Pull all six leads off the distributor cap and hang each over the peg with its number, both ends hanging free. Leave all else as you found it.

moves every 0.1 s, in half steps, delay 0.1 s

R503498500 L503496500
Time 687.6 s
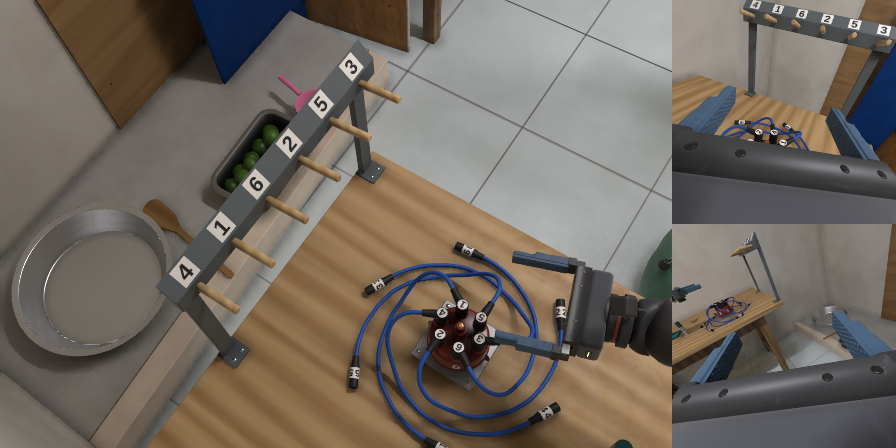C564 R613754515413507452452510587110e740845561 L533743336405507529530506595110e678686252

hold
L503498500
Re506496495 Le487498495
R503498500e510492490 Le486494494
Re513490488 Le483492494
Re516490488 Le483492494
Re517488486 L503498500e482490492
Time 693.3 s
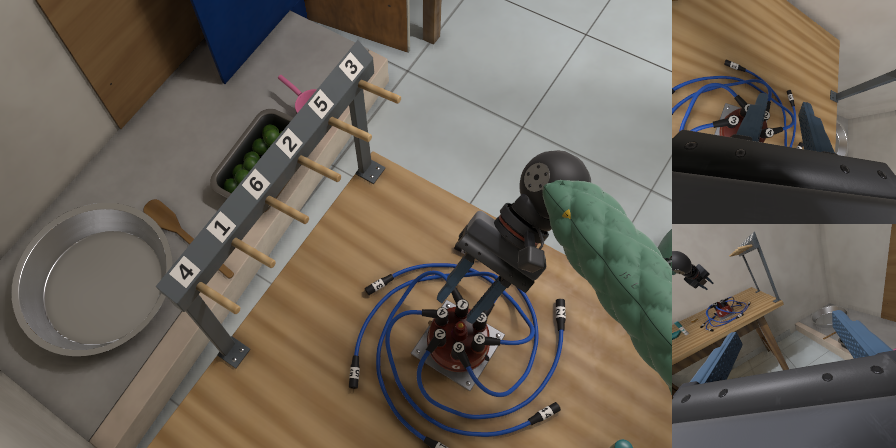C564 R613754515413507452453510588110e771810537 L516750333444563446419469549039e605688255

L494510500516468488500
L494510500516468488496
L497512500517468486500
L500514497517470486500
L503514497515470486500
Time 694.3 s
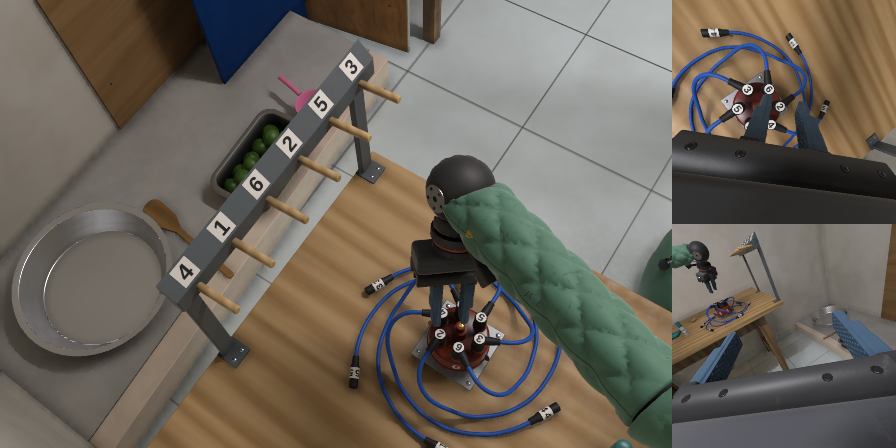C564 R613754515413507452453510587110e772810537 L515760332496587452402487485029e595692261

L514524495513472488500
L513526493513476488500
L509516495509486495500
hold
L504496502500498500500
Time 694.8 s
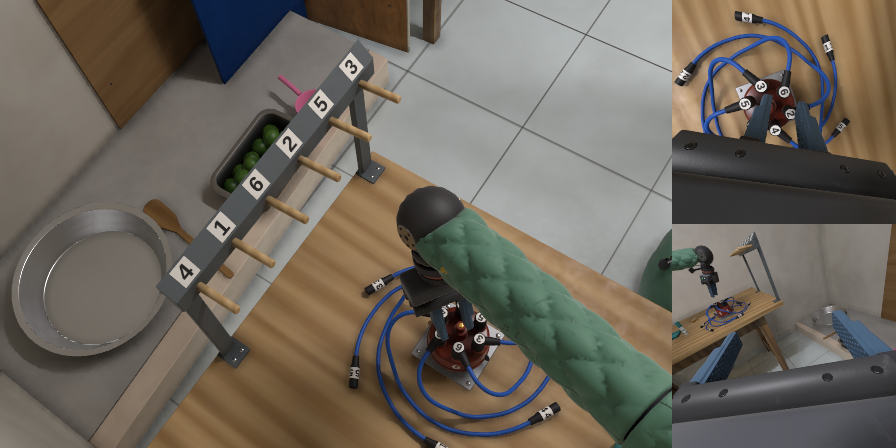C564 R613754515413507452453510587110e772809537 L517766331515592464408500462029e595693261

hold
hold
hold
hold
L504494499
L504492499
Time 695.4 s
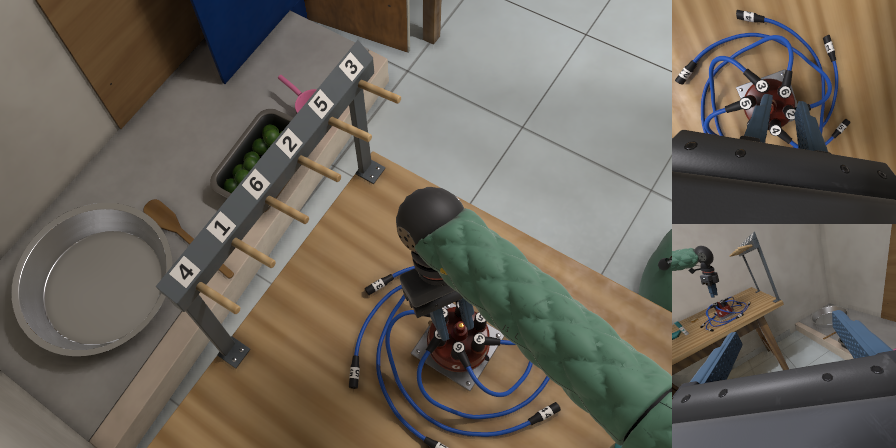C564 R613754515413507452453510587110e772809537 L517766331515592464408500461029e595693261

hold
L504496502
hold
hold
L502524493
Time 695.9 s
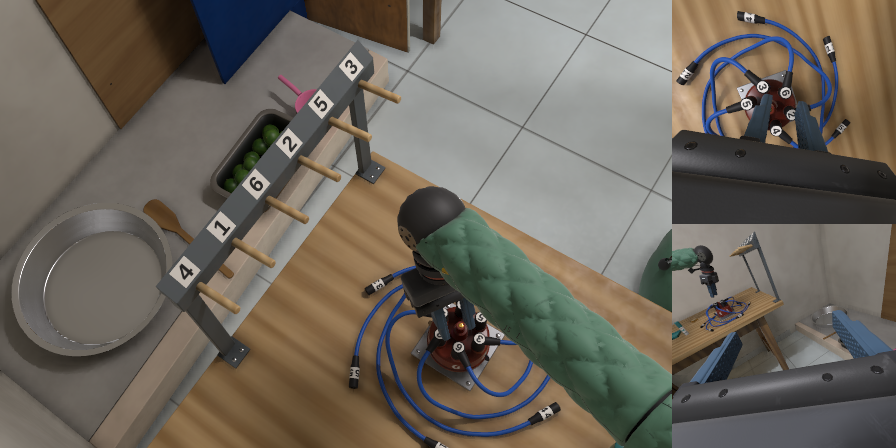C564 R613754515413507452453510587110e772809537 L518766331515592464408500461029e595693261

L502550485501500501500
L505552482
L509540483
L509528486
L507520490
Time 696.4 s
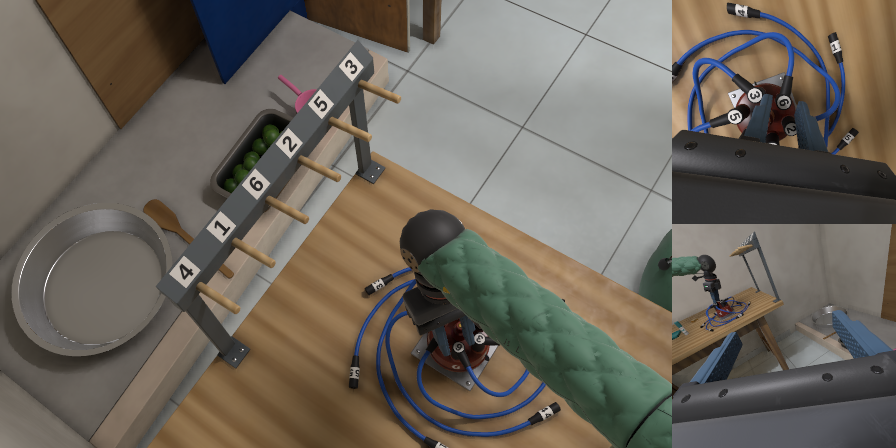C564 R613754515413507452453510587110e772809537 L518777328515592465408500461029e596692260

L506512495
L504506499500500500471
hold
hold
L504496499
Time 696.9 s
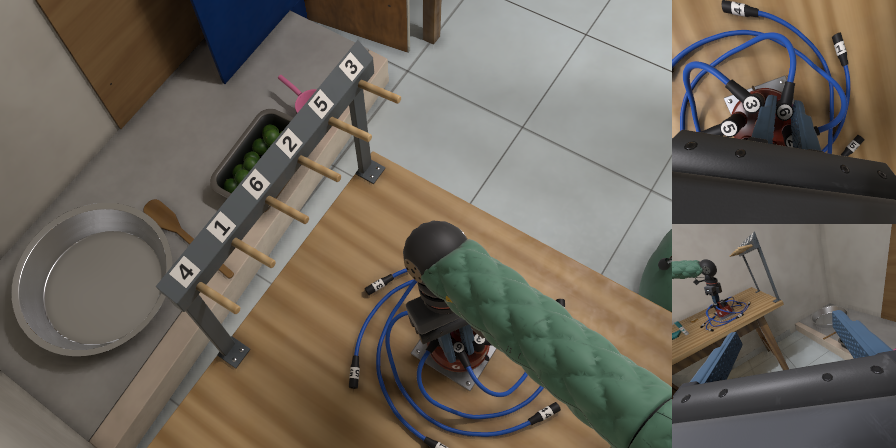C564 R613754515413507452453510587110e772809537 L519781326515592465408500461019e596692260

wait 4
L503486500
L503474500
L503452500e504504496
L503428500499504501500e507506493
L500416500495514510500
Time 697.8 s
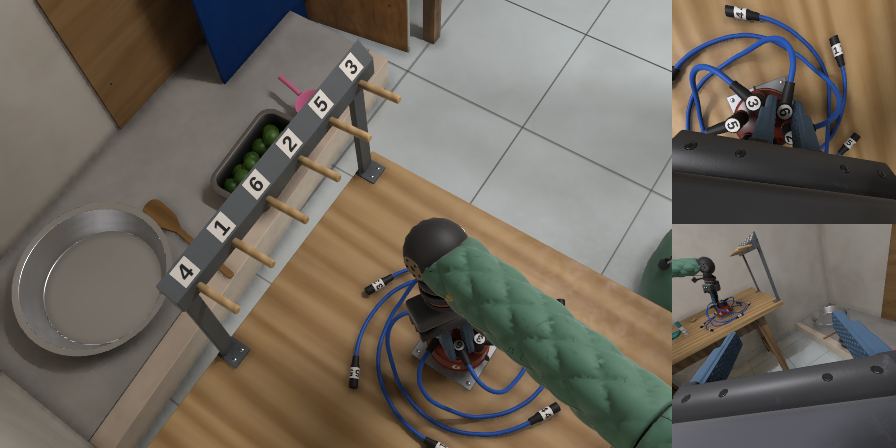C564 R612754515413507452453510587110e772810537 L519775326515593465408500461019e597692259

L496420501495526515500
L490422501494532520500
L489420502494532520500
L490420504494532520500
L491420505494532520500
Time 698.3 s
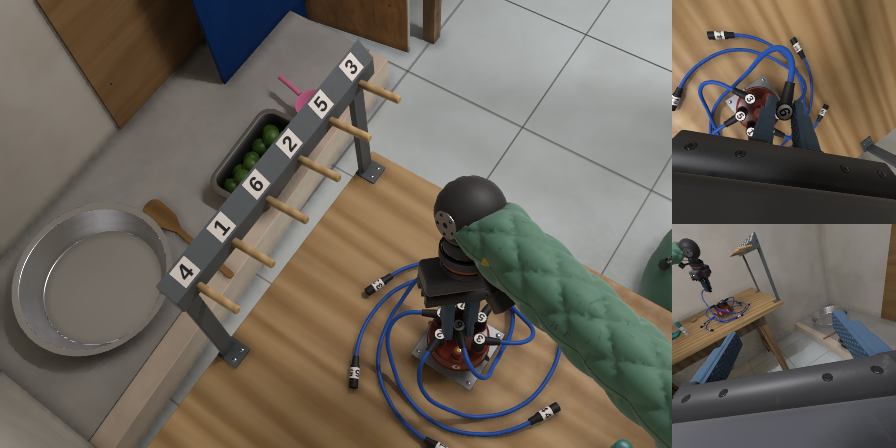C564 R613754515413507452453510588110e772809536 L516754327491591460402484486019e604691255

L491418505495532521500e523500489
L491416505495532521500e526504487
L491418505494532520500e523502489
L488416508494532520500e522500488
L491420508494532520500
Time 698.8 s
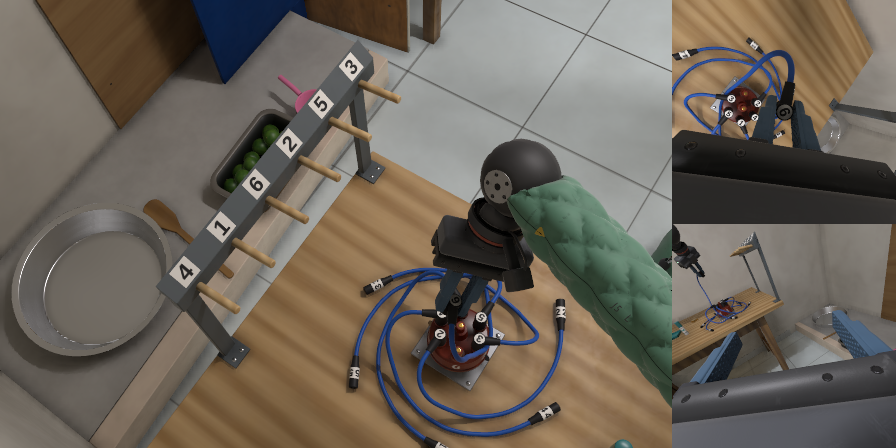C564 R613754515413507452453510588110e771810537 L513732328462585463407466517019e613690251

L491416508495532521500
L494416508495534521500
L493414510495534521500e526508490
Re491508503 L493414510495532521500
L493416510495532521500e523508492
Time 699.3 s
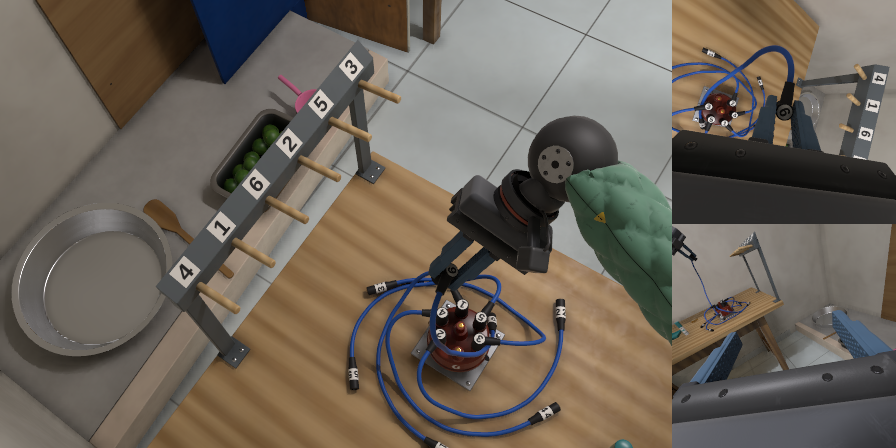C564 R613754515413507452453510588110e772808536 L510710331437574474425452545019e621691247

L491418511494532520500
L491416514495532521500
L491416517495534521500
L488416522495534521500e504514499
L481424529495532521500
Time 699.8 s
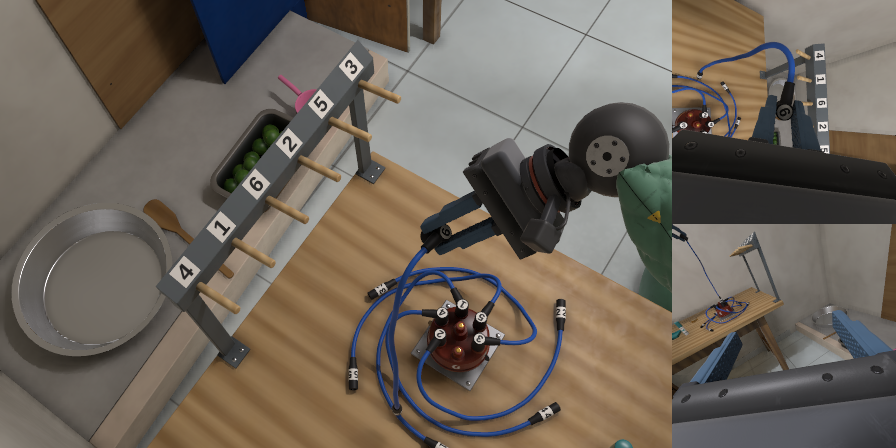C564 R613754515413507452453510587110e772809536 L507688334420559493452443567019e627692245

L472436540495532521500
L464464553495532521500
L460494559495532521500e479504506
L463526551495532521500e491508503
L470546541495534521500e507510496
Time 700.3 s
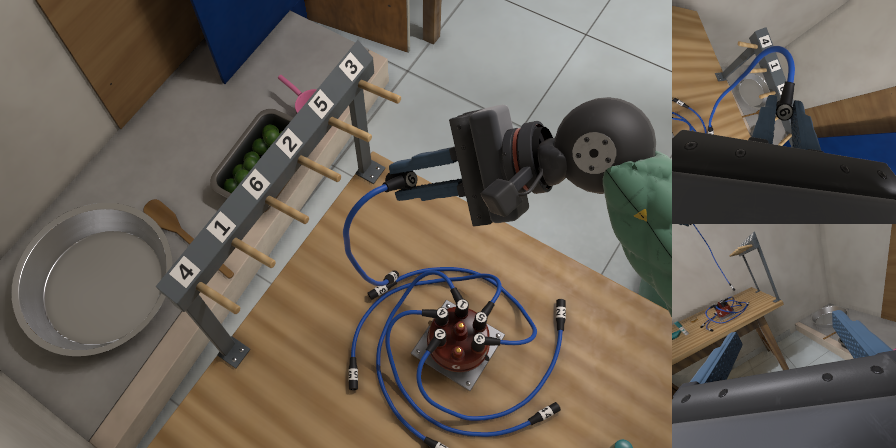C564 R613754515413507452453510587110e771809537 L497679347411544516485441580019e623694247

L478558532495534521500
L482566528496532520500
L482578525498524515500
Re493502498 L479588522498514510500e488512505
Re493502498 L477598522498508504500e476522509
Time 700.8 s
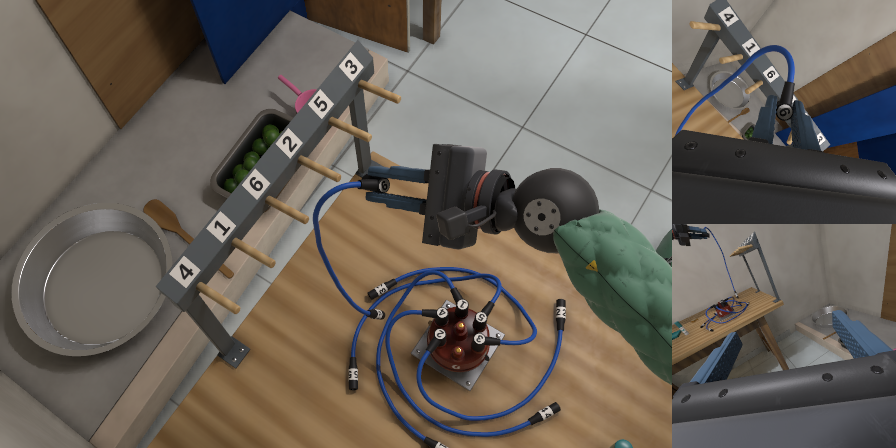C564 R613754515413507452453510588110e772810537 L490698355412530538516445582019e627695245

Re493502498 L480594519e471522510
L490558512
L500516503
hold
hold
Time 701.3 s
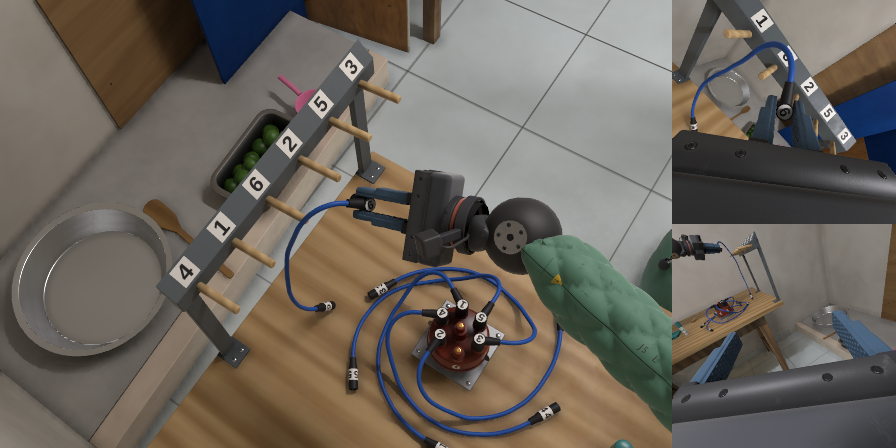C564 R613754515413507452453510587110e771810536 L486714358413529540519445581019e623699247

L503498500
hold
hold
hold
hold
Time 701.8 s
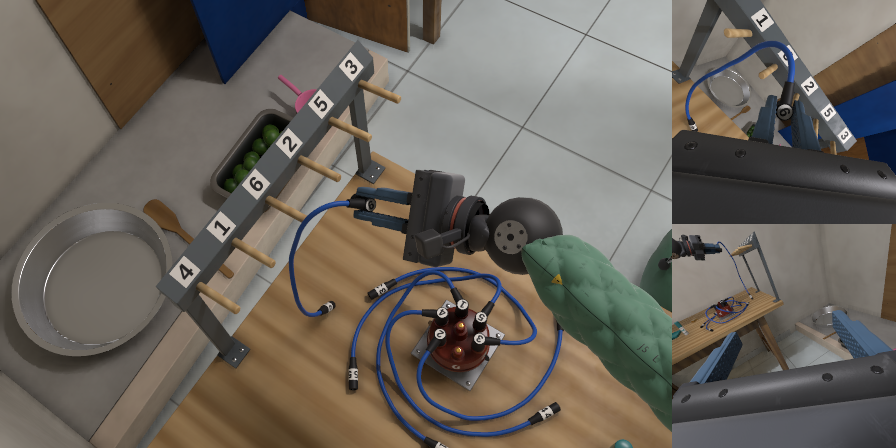C564 R613754515413507452453510588110e771810536 L486714358413529540519445582019e623699247

hold
hold
hold
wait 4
L480500511
L457504524
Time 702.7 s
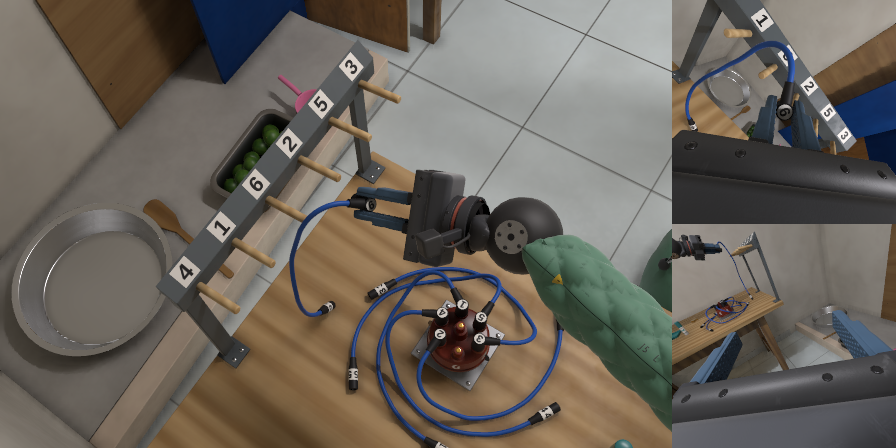C564 R613754515413507452453510588110e771810536 L486714358413529540519445582019e623699247

L445508532
R501498501 L448508529501498501500e440508529
L451506527
L455510525
L473534517
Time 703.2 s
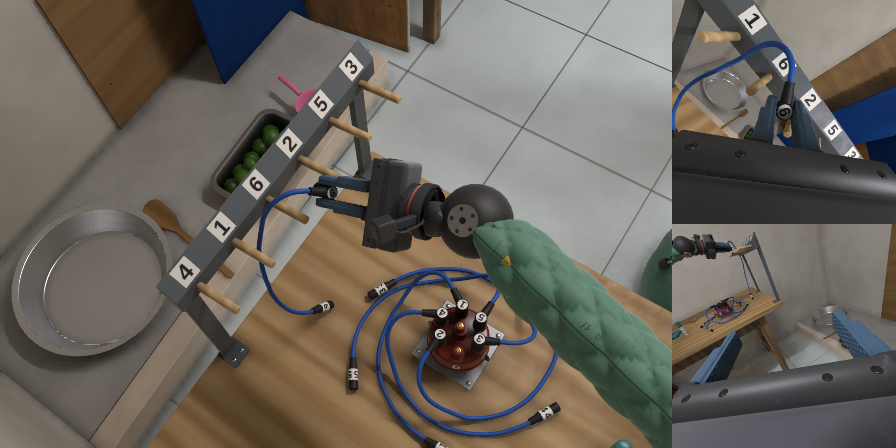C564 R612754516413507452453510587110e772809536 L472717365413529539519445581019e608699253

L487554509
L497564503
L501566501e484512509
Re487510507 L501566501e483516511
L500568503
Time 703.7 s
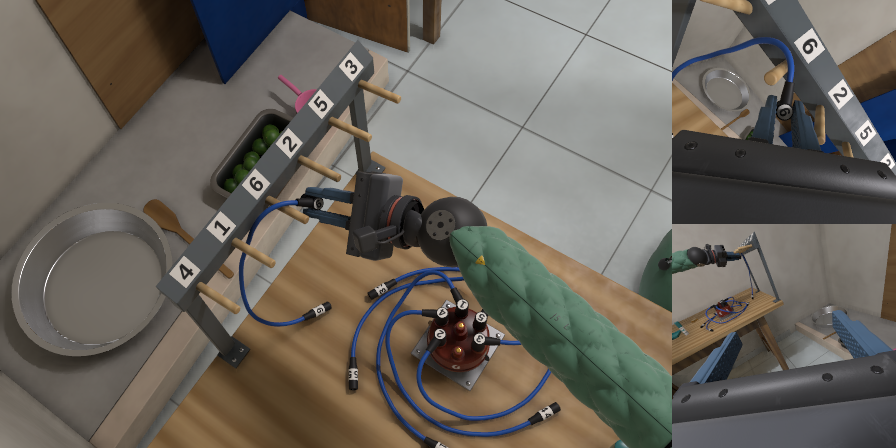C564 R613754516413507452453510588110e772810536 L467732368413528539519445581019e602700256

L499570501496500498500
L500580503490504498500
L500584503483512499500
L500588506475518499500
L501590507470520498500
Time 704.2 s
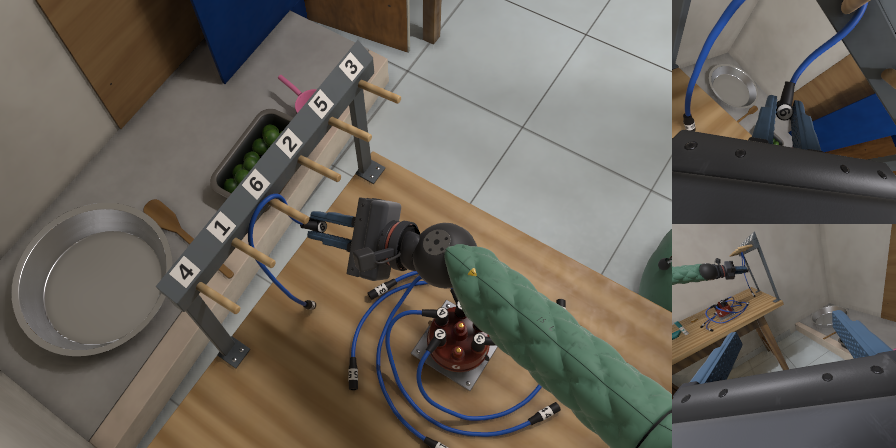C564 R613754515413507452453510587110e771810537 L466753369414531541523451584019e598701259

L501588507470520498500
L501588507470520498500
R503498500 L501584507472520499517
L501548504482512501500
L501512501
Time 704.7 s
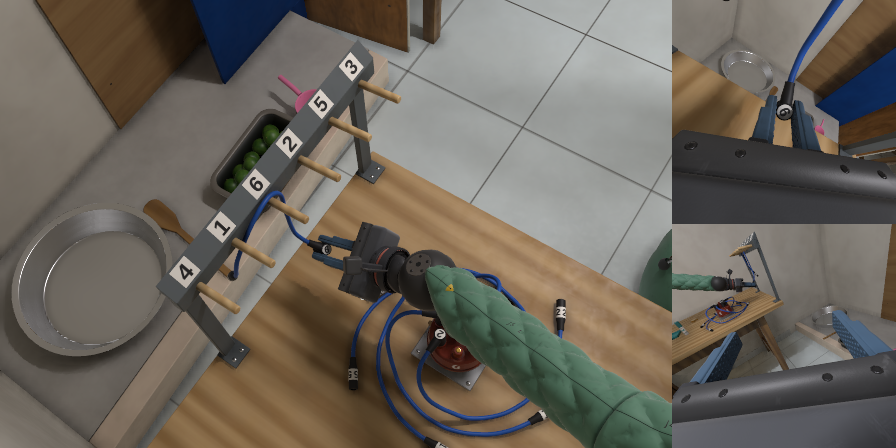C564 R613754516413507452453510588110e771810537 L465778371423544547539475588019e589699265

L503496500
hold
hold
hold
hold
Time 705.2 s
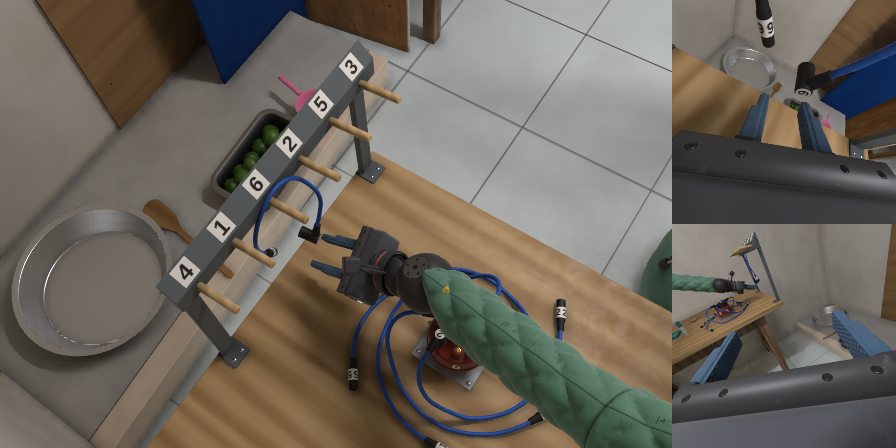C564 R613754515413507452453510588110e772810536 L465780371424545546541477589036e588699266

hold
hold
hold
hold
L503496500
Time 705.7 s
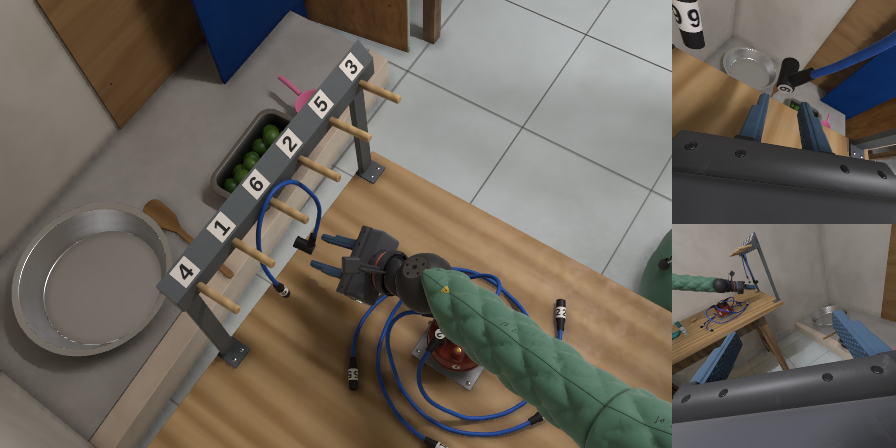C564 R613754516413507452453510588110e771810536 L465780371424545546540477589036e588699266

hold
hold
L532478481e529502481
L558460465500496497500e557498458
L559456461500484492500e549488465
